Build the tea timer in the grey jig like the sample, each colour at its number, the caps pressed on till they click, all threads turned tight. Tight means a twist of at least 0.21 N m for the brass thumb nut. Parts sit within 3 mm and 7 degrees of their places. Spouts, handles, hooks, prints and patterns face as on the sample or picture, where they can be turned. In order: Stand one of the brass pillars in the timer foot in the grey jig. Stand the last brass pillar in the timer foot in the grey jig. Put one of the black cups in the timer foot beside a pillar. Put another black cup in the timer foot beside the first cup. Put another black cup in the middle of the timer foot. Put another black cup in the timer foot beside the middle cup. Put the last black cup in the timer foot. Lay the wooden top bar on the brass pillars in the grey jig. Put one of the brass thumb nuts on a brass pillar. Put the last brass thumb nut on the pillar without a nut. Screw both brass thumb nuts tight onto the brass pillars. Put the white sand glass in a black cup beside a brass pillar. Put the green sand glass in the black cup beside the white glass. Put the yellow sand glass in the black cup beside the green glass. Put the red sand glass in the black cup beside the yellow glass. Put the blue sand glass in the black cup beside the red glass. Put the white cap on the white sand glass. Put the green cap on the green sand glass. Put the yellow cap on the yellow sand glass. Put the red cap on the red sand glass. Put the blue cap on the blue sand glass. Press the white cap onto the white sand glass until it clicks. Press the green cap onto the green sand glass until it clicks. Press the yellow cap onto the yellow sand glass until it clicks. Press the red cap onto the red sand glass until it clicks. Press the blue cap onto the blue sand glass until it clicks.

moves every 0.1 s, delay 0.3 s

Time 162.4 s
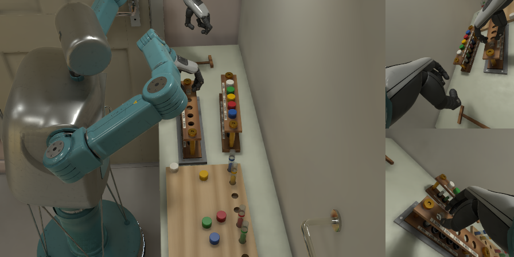C545 R501729528505600499600495506024t515527624i521566625m504566625e485676455 L510712585500600500420500560019t517477606i517429607m506457575e431693622

R516500447499500501500e504501445
R516499447
R516500447500500501500
R516500447500500501500
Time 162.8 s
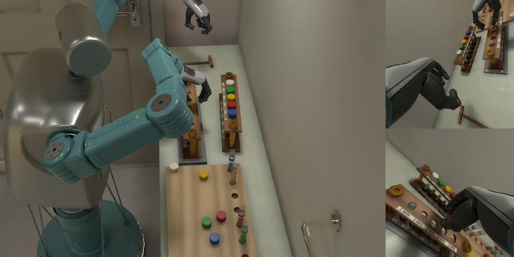C545 R506726508505600500600495506025t515526624i521567625m504566625e489674434 L510712585500600500420500560019t517477606i517429607m506457575e431693622

R515500447e488508447
R515500447e484509449
R516500447500500501500e481512451
R516501447e478514453
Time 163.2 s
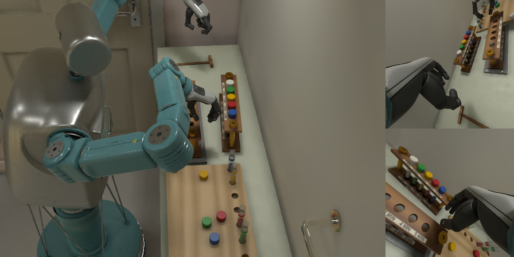C545 R513726485504600500600496506025t515526624i521567625m504566625e488677410 L510712585500600500420500560019t517477606i517429607m506457575e430693622

R516501447
R515501447
R515501447500500501500
R516501447
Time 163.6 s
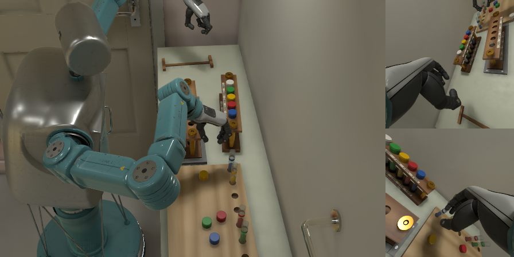C545 R519726463503600500600497507025t515526624i521567625m504566625e480682388 L510712585500600500420500560019t517477606i517429607m506457575e430693622

R516501446
R516501447e473513477
R516501447e475510482
R516502447500500501500e476509484
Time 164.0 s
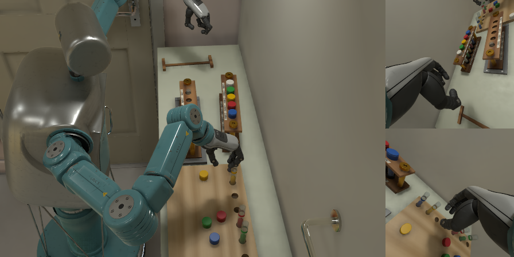C545 R525727440502600501600498507025t515526624i521567625m504566625e468690372 L510712585500600500420500560019t517477606i517429607m506457575e431693622

R516502447
R515502449
R511508461
R507512475
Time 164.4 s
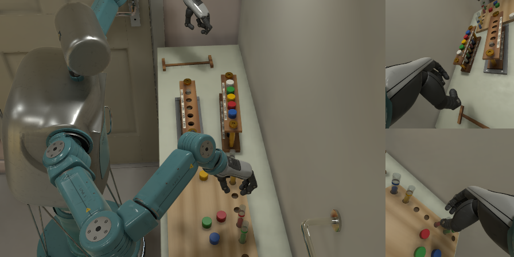C545 R532728417501600501600499507025t515526624i521567625m504566625e457695364 L510712585500600500420500560019t517477606i517429607m506457575e430693622

R504510488
hold
hold
hold
